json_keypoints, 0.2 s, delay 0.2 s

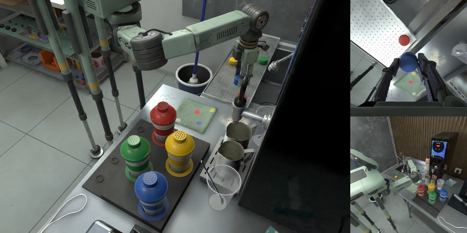R 687 141 933, 1 0 -100, 82 -58 0, 44. Base. Camera 980 -653 1578, -42 54 -73, 79 61 0
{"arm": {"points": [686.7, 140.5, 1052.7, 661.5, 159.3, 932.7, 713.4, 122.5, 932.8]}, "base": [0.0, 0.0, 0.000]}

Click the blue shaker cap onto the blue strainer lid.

{"arm": {"points": [689.6, 42.9, 1090.5, 667.8, 58.2, 970.4, 711.8, 27.1, 970.6]}, "base": [-0.1, 0.0, 0.000]}
